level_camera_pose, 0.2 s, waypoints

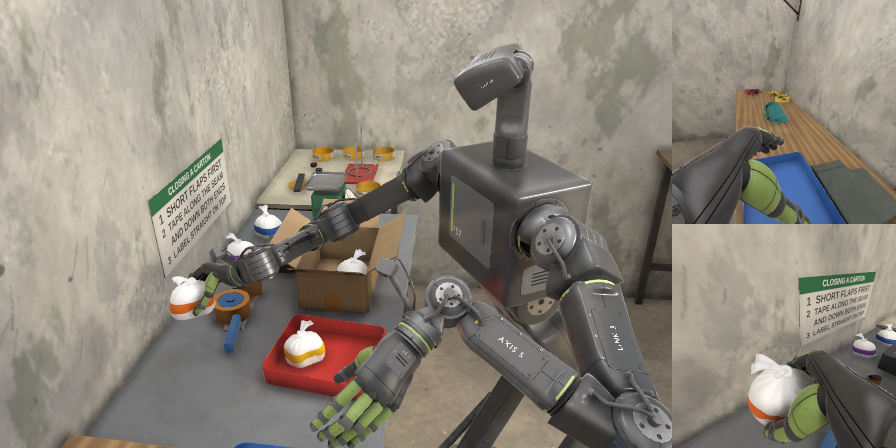R -386 752 1133, -67 72 -21, -44 -15 88, 73, tips 13 6 126, 21 95 126, 3 94 126, -13 92 121, -28 92 108. L -39 593 614, -74 67 8, 23 13 96, 96, tips 15 12 123, 21 -106 124, 4 -106 125, -13 -107 122, -28 -104 102. Base. Camera 959, -2 45 89, 100 5 0
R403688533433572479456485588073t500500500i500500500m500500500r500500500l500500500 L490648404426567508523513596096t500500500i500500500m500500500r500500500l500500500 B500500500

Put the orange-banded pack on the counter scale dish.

R405681545433572481459485590058t502513500i500491501m501493499r500499500
